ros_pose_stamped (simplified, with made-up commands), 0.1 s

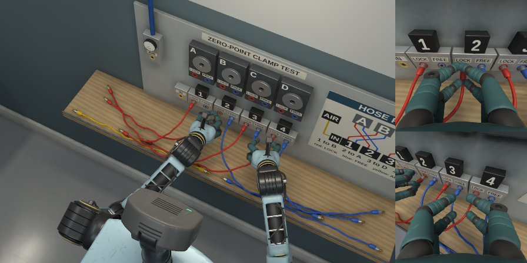R 591 -73 174, 77 35 -53, 41 -91 0, 17, tips 19 -17 131, 19 16 131, -19 17 131, -19 -17 131. L 633 119 144, 92 1 -40, 1 -100 0, 0, tips 19 1 131, 19 -7 133, -19 -5 132, -19 12 132. Base. Camera -239 -220 1559, 48 22 -85, 44 -90 2
right_pose: {position: {x: 0.5907, y: -0.0730, z: 0.1743}, orientation: {x: -0.856, y: -0.183, z: -0.473, w: 0.103}}
right_gripper: {position: 0.0168}
right_thumb: {thumb_x: 0.0186, thumb_y: -0.0166, thumb_z: 0.1310}
right_index: {index_x: 0.0186, index_y: 0.0164, index_z: 0.1309}
right_middle: {middle_x: -0.0186, middle_y: 0.0169, middle_z: 0.1306}
right_ring: {ring_x: -0.0186, ring_y: -0.0167, ring_z: 0.1311}
left_pose: {position: {x: 0.6327, y: 0.1192, z: 0.1440}, orientation: {x: -0.836, y: -0.005, z: -0.549, w: 0.003}}
left_gripper: {position: 0.0000}
left_thumb: {thumb_x: 0.0186, thumb_y: 0.0014, thumb_z: 0.1310}
left_index: {index_x: 0.0186, index_y: -0.0072, index_z: 0.1326}
left_middle: {middle_x: -0.0186, middle_y: -0.0047, middle_z: 0.1321}
left_ring: {ring_x: -0.0186, ring_y: 0.0122, ring_z: 0.1318}
base: {forward: 0.0000, left: 0.0000, turn_left: 0.000}

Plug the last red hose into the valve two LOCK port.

right_pose: {position: {x: 0.5912, y: -0.0730, z: 0.1741}, orientation: {x: -0.856, y: -0.183, z: -0.473, w: 0.103}}
right_index: {index_x: 0.0186, index_y: 0.0166, index_z: 0.1309}
right_middle: {middle_x: -0.0186, middle_y: 0.0173, middle_z: 0.1308}
right_ring: {ring_x: -0.0186, ring_y: -0.0174, ring_z: 0.1316}
left_pose: {position: {x: 0.6348, y: 0.1195, z: 0.1437}, orientation: {x: -0.835, y: -0.005, z: -0.550, w: 0.003}}
left_thumb: {thumb_x: 0.0186, thumb_y: -0.0302, thumb_z: 0.1060}
left_index: {index_x: 0.0186, index_y: 0.0387, index_z: 0.0897}
left_middle: {middle_x: -0.0186, middle_y: 0.0389, middle_z: 0.0893}
left_ring: {ring_x: -0.0186, ring_y: -0.0342, ring_z: 0.0921}
base: {forward: 0.0002, left: 0.0000, turn_left: 0.000}
